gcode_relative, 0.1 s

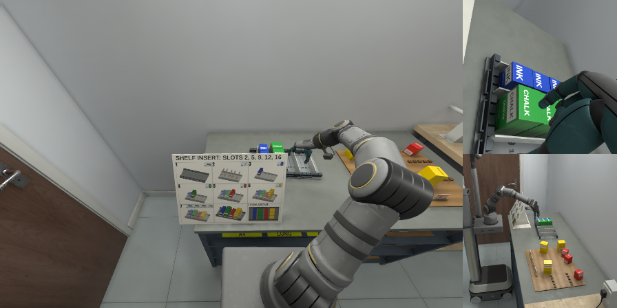R 510 -138 153, 0 0 -100, 60 80 0, 43, tips 12 1 104, 12 78 105, 5 36 62. Base. Head 0 46. Camera 20 158 682, 70 0 -72, 0 -100 0

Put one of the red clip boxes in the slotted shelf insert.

G91 G1 X0.0 Y0.8 Z0.1 A0.0 B0.0 C0.0 S43.7
M100 (base) 0.0 -2.0 0.0
